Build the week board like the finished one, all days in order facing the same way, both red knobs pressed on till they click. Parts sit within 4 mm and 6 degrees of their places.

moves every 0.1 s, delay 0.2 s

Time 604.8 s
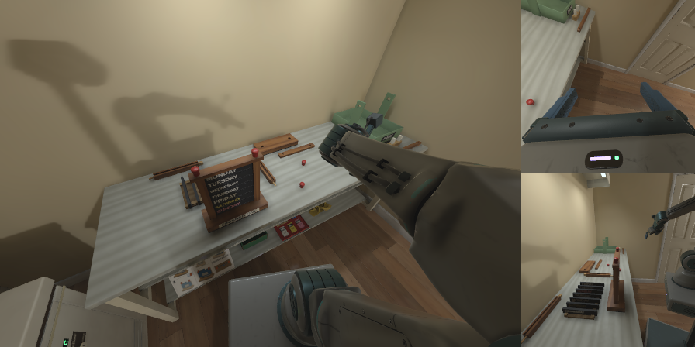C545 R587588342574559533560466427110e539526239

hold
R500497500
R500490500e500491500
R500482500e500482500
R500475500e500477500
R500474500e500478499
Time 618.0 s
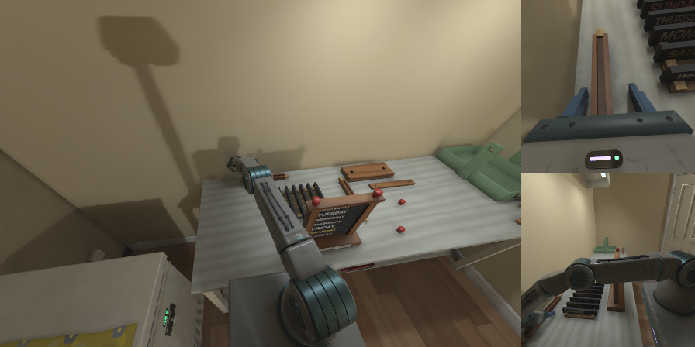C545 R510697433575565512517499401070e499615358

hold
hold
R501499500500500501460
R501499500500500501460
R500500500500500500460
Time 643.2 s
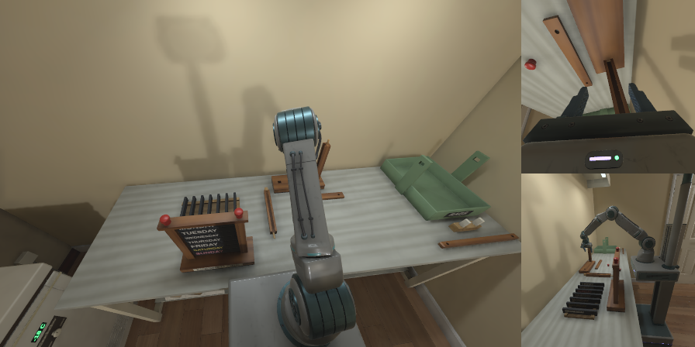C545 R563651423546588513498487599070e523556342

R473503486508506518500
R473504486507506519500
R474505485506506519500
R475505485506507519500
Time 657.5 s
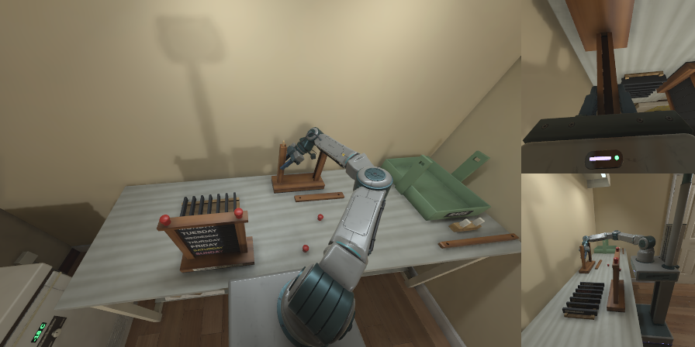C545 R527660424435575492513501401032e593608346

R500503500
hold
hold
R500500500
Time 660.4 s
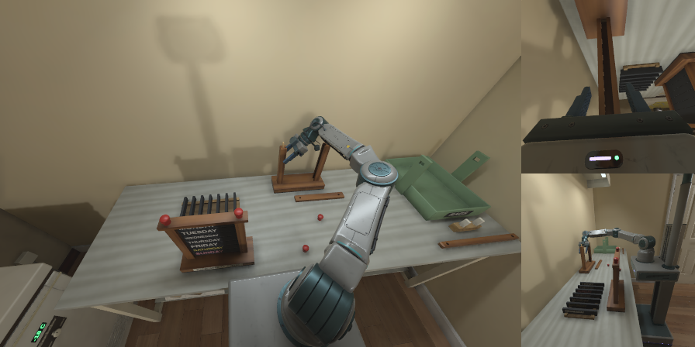C545 R529643425435575492513501401060e592599345

R477458493504491497500
R465467488506488496500
R457476482507485495500
R454484477508484493500e485483502
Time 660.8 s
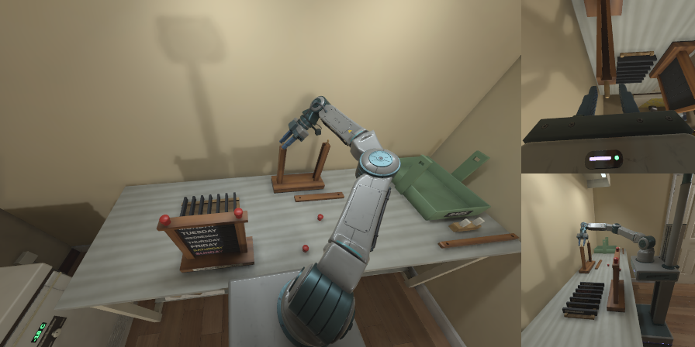C545 R524623423437577490520503402037e586588345

R454491474509484493500
R455495472509484493500
R456499469509484493500
R456503468508484493500
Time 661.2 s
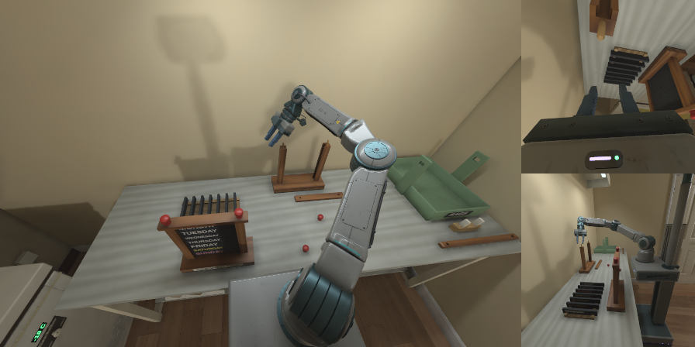C545 R507615414447584487541511409037e580580346

R458506468508484492500
R460510468508484492500
R461512468508484492500e480490503
R462515468508484492500e478493505
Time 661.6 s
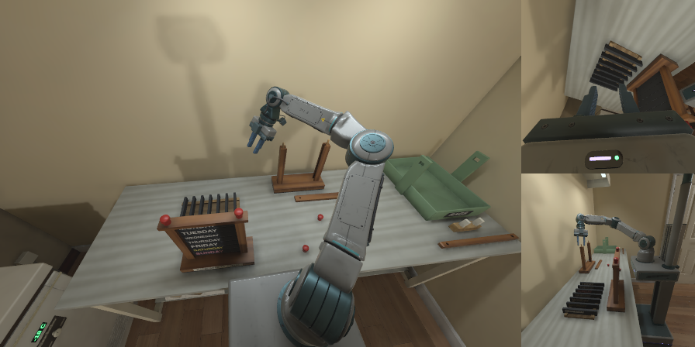C545 R489617401459590486562516423037e574573346

R463517469508484492500
R464521469507483492500
R466524470506483493500
R468528472506483493500
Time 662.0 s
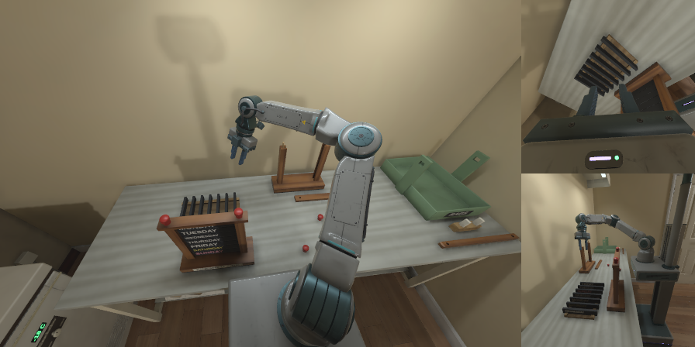C545 R474622388473596490579516441037e565569347

R469531474506483493500
R471534477505482493500e468509512
R473537480504482494500e468514513
R477541484504482494500e470517513
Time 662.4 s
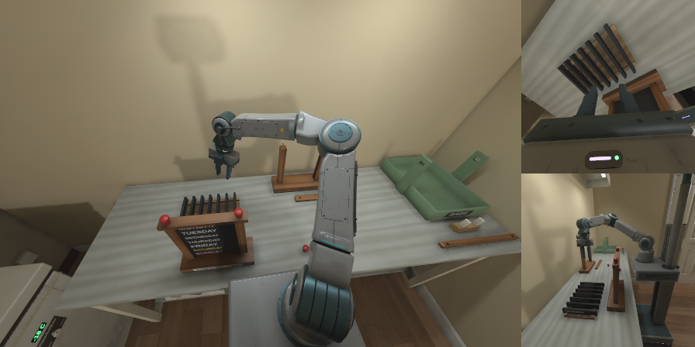C545 R461634376485599493592511463037e552568350

R481544487504482495500e471518512
R484546491504482496500e474521512
R488547495503482496500e478524511
R492543498503484497500e483524510
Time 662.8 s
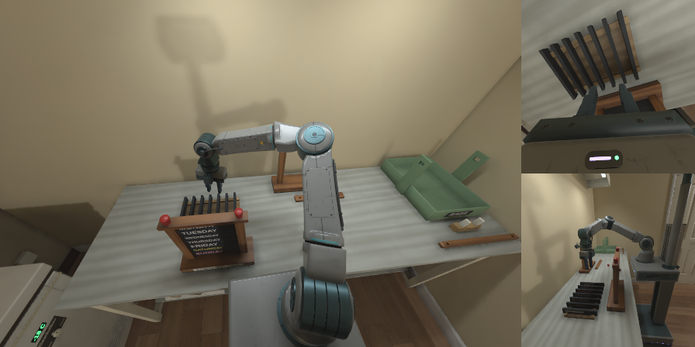C545 R451650369495600496599505489037e539575355

R495536500502488498500e489519507
R499523500501493499500
R500513501501497500500
hold
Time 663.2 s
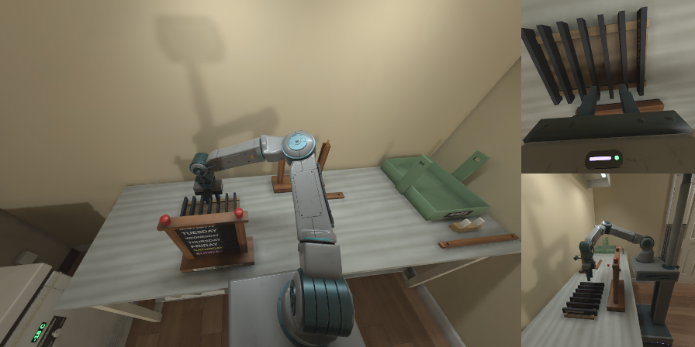C545 R447667367500600500599500512037e532584359

R500501500
hold
hold
R500506500
R500514500
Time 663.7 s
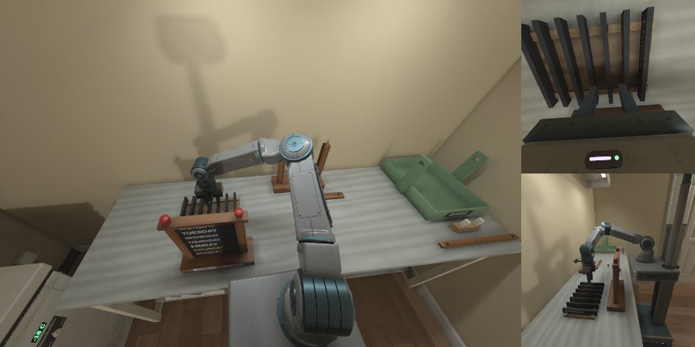C545 R447671368500600500599500514037e531585360

R501527500
R501535500
R500538500e495522506
R500535500e495523506
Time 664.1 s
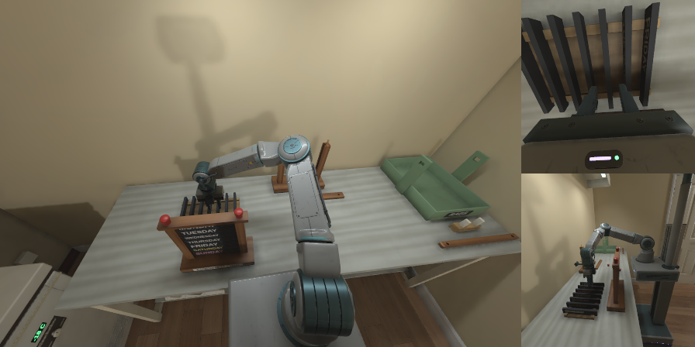C545 R447678368500600500599500514037e530588361

R500529500
R500521500
R500514500
R500507500
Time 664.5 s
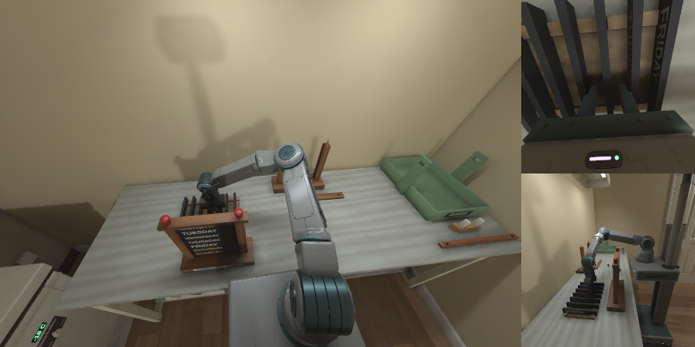C545 R447692368500600500599500514037e528597363

R500503500
hold
hold
hold
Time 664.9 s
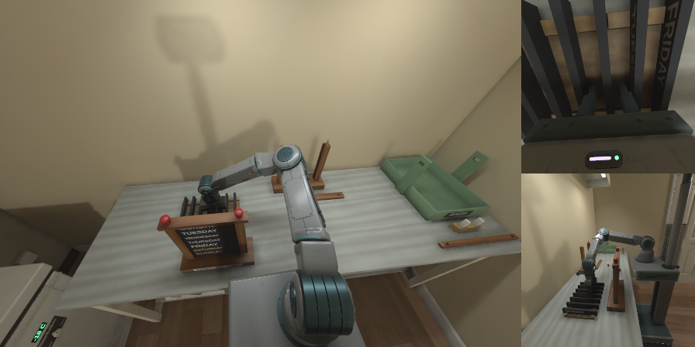C545 R447695368500600500599500514037e527599363

R501499500500500500463
hold
R500500500
hold
hold
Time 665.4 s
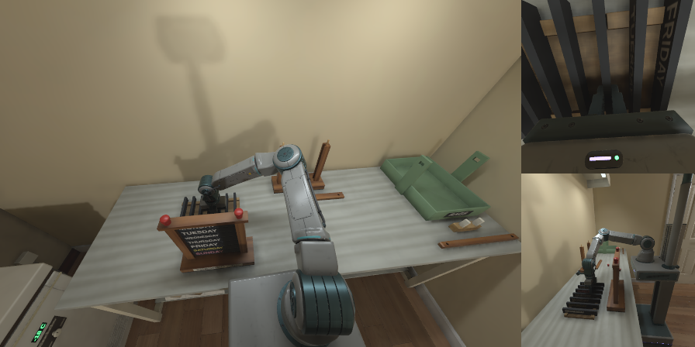C545 R447695368500600500599500514011e527599363

hold
R500495500
R500488500
R501478500
R501470501500499499500
R504462505499496498500e506483496
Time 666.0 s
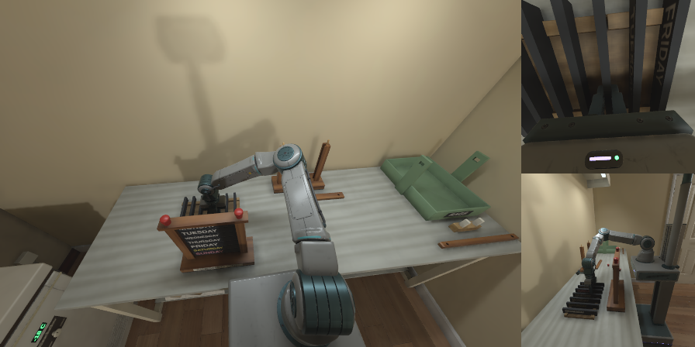C545 R447693368500600500599500514011e527598363

R507458510499492496500e507482495
R513454517498488495500e507482495
R517451522498485493500e506480494
R522451524497483492500e507482494
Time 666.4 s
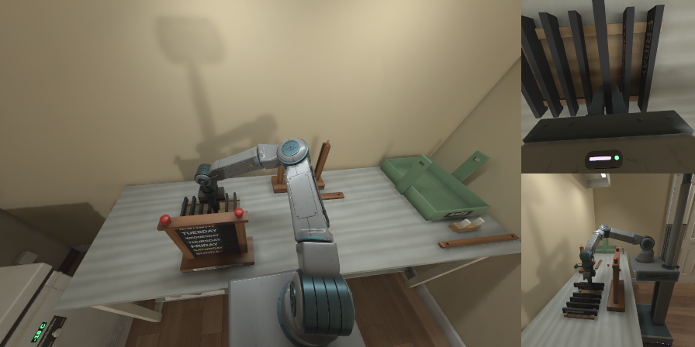C545 R449678370502600500598498520011e530590361

R526453525497482492500
R529454525496483493500
R531454524496483493500
R533455523496483494500
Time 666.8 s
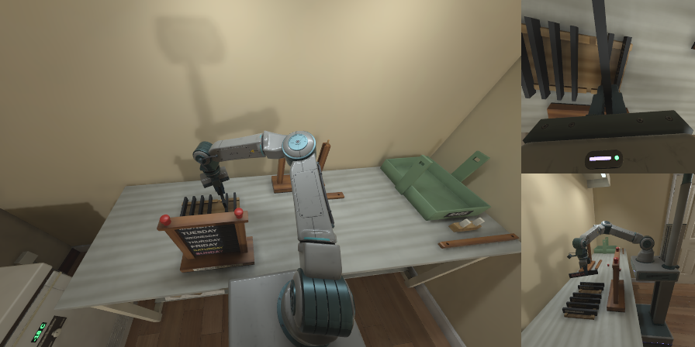C545 R457659379513599498590489542011e533582359

R535457522496483495500
R537458521496484495500e516488493
R539460521496484496500e516487493
R541462520496484497500e515479488
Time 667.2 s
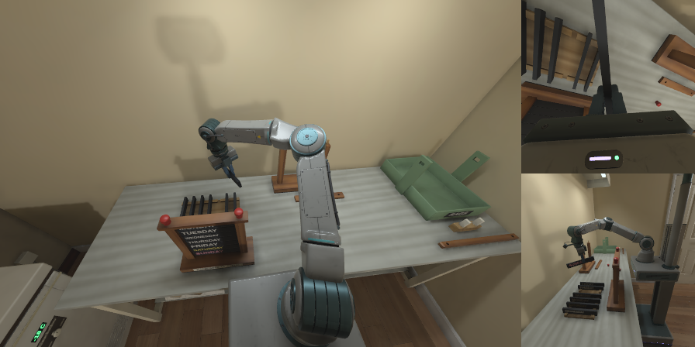C545 R470640389522598497577485563011e538575356

R542463519496484497500e513472482
R544464518496484498500e513474482
R545466518496484499500e514477483
R547469518496485501500e516480484
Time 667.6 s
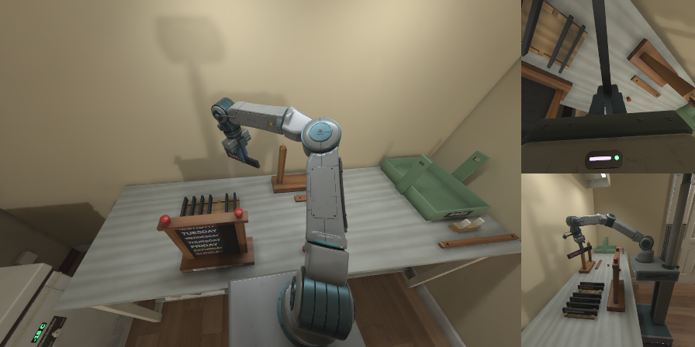C545 R486625397527596497560485579011e544567351

R548471518496485501500
R549473517496485502500
R550476517496485503500e519491488
R552479517497486504500e519492488
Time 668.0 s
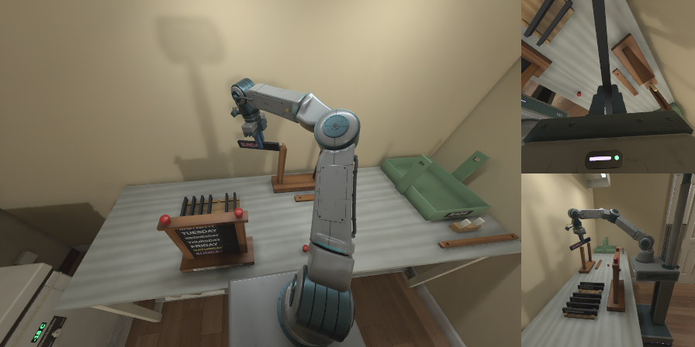C545 R505611405528596497541490591011e551559345

R552481517498486504500
R553487518498486505500
R554492519498486505500
R554498519499486506500
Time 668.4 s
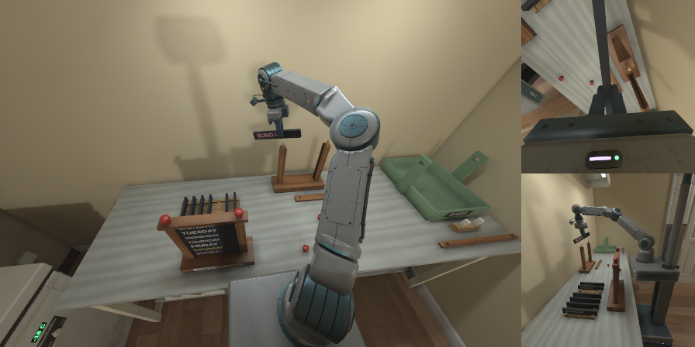C545 R526602412524597498522496597011e559557341

R551504520499486506500
R547515521500486507500
R541524521500487506500
R530527517500490505500
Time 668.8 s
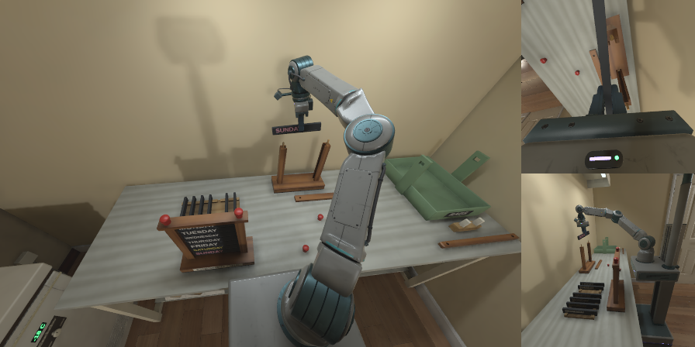C545 R547601421516599500503500600011e568562341

R519524512500493503500
R508517506500496502500
R503509502
R500503500
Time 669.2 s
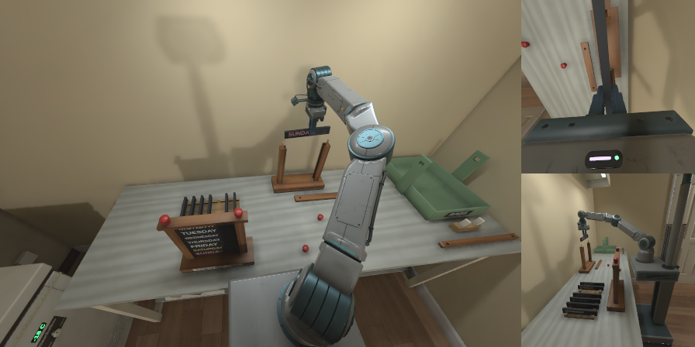C545 R560610428508600501488500599011e574570343

hold
hold
hold
R500507499
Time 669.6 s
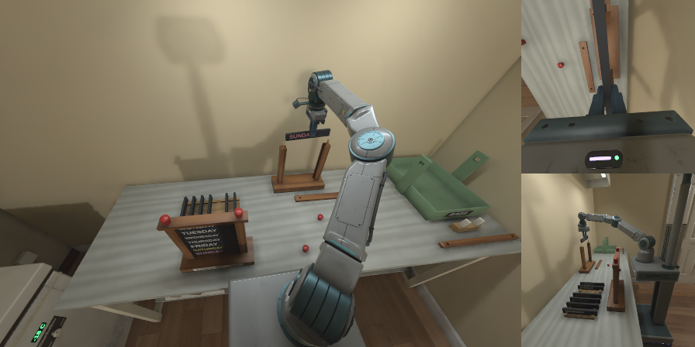C545 R561613429507600501487500599011e575571344

R500515499
R500520500501500500500
R500519500
R500516500
R499512500
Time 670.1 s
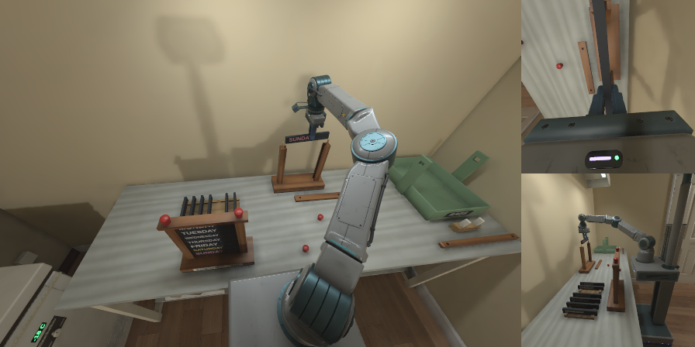C545 R561618428508600501487500599011e577572343

R498510500
R498509499
R499510499
R500512500500500502500
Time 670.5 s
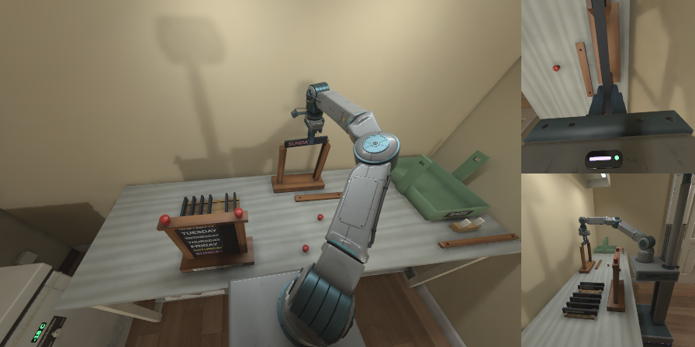C545 R561624428507600502487499599011e579574343

R501517500499500504500
R502521500499500506500
R501528500
R500535500500500503500
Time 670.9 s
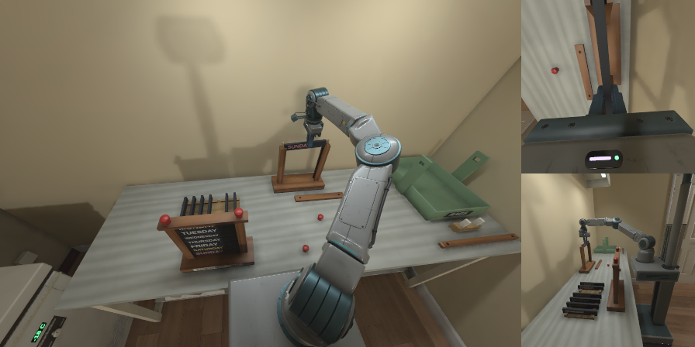C545 R560629428505600501487499599011e581576343

R499539500500500501500e510519503
R500540500e509520503
R500540500e507519504
R500540500
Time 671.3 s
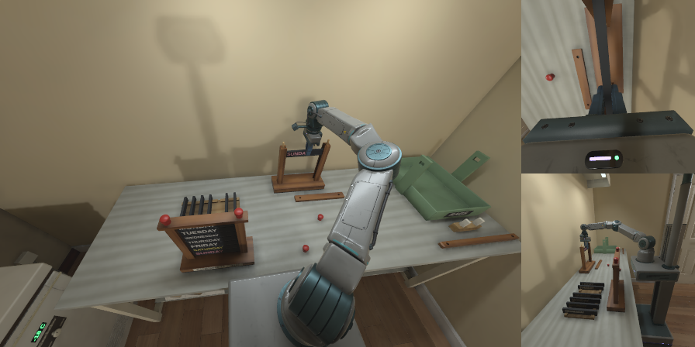C545 R561643428500600501487499599011e585583344

R500540500
R500540500
R500540500
R499541500
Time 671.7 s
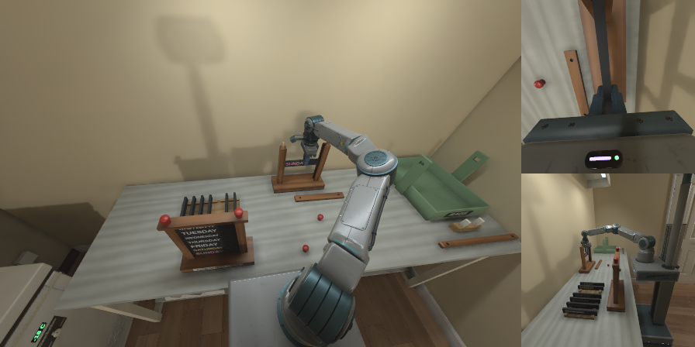C545 R561659429500600501487499599011e588591345

R500540500
R500539499
R500532499
R500525500
